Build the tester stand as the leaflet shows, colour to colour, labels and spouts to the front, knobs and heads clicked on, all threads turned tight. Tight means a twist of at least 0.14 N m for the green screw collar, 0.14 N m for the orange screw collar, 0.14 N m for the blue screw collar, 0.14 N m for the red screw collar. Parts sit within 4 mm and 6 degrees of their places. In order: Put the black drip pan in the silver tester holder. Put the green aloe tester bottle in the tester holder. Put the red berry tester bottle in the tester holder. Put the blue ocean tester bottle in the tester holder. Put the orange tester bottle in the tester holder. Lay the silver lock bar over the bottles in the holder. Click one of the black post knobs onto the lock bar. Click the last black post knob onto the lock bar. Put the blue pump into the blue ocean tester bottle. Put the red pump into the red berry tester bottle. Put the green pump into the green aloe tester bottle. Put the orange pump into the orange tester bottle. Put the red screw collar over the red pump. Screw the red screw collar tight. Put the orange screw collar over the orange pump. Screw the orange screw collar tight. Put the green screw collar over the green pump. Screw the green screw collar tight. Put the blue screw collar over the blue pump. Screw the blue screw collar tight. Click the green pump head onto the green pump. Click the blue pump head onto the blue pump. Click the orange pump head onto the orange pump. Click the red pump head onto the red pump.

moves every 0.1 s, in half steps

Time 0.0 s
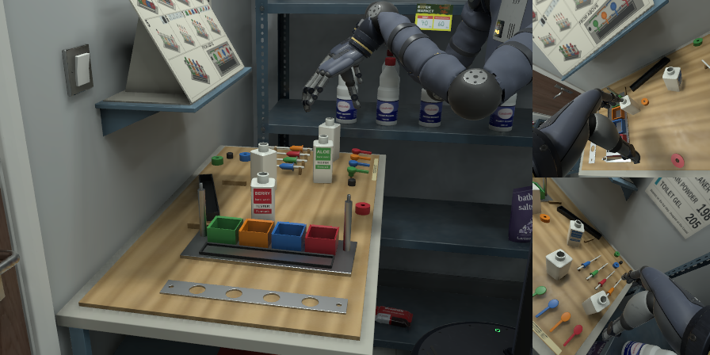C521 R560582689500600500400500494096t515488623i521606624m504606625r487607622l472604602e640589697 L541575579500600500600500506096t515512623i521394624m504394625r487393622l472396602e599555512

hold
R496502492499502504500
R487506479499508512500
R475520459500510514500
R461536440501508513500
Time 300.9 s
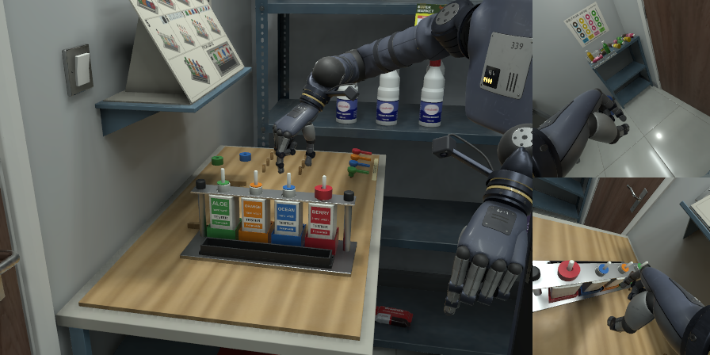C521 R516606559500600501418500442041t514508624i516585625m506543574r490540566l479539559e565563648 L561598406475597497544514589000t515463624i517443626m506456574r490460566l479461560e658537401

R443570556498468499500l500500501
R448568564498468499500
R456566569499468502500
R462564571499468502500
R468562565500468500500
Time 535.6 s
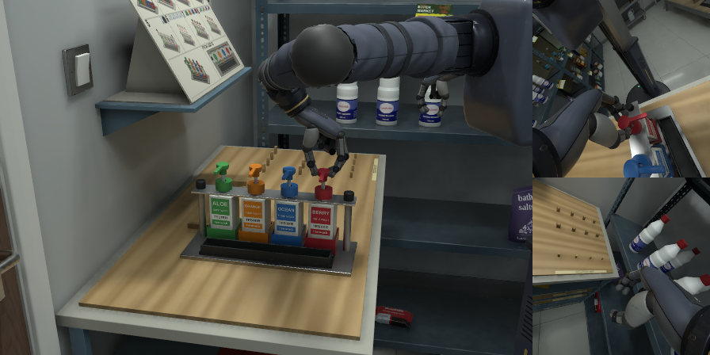C521 R623598657500600500439500579038t515520624i524573625m506573625r490540566l478539560e718537634 L532599532498600496400498504018t516471624i525438625m506439623r490457556l478458551e523529466

L497518501
L498516499
Lt502470488i496512496m499511497
hold
hold
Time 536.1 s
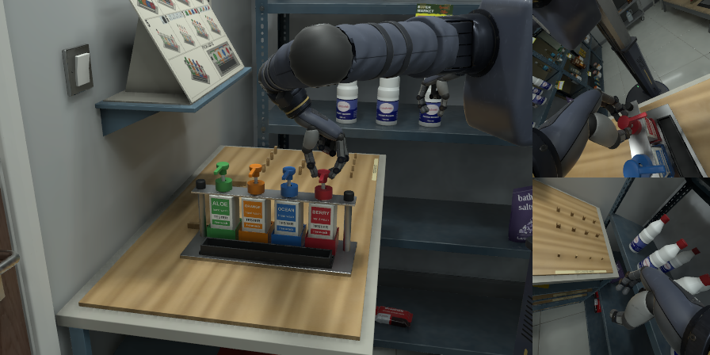C521 R623598657500600500439500579038t515520624i524573625m506573625r490540566l478539560e718537634 L532599532498600496400498505018t516471624i524437624m505439623r490457556l478458551e522529466

hold
Lt501478492i498510497m501509497
L497514501t500492498i499504499m500503499
L497512501t500501500i500499500m500499500
L498506499t500502500i500498500m499498500
L498482499t500503500i500497500m500497500
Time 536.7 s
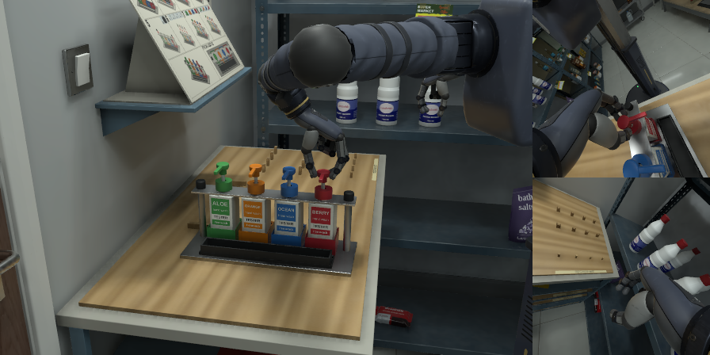C521 R623598657500600500439500579038t515520624i524573625m506573625r490540566l478539560e718537634 L532600533498600496400498505023t516474624i524435625m505437624r490457556l478458551e522530466

L502454504t500503500i500496500m500496500
L517452533t499506500i500493500m501492501r500502504l501502502
L533464563m501492501r500501504l501503503
L539474582m501494501r500502507l500501504
L540482587m501497501l500501506
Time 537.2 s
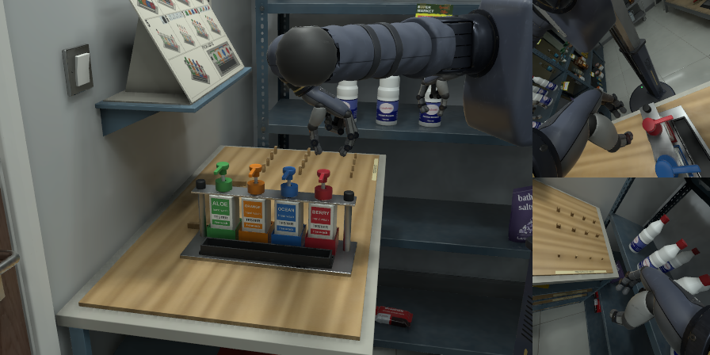C521 R623598657500600500439500579038t515520624i524573625m506573625r490540566l478539560e718536634 L538589544498600496400498505037t516480624i524428625m506428624r490459560l479461554e516530474

L544488585r500500504
L549488581i500499501r500500502l501501504
L553488579r500500502
L552488580
L545488583r500500502
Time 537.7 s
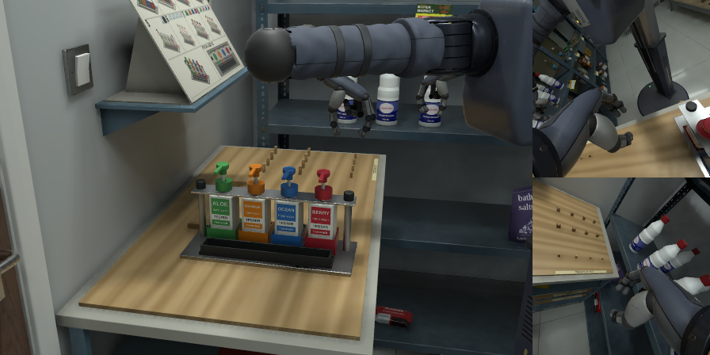C521 R623598657500600500439500579038t515520624i524573625m506573625r490540566l478539560e718536634 L551586567498600495400498505039t515480624i524426626m506427625r490459565l479461559e504534500

L538488580
L530490566503500499500e489502582
L524494550e494496559
L514496526
hold
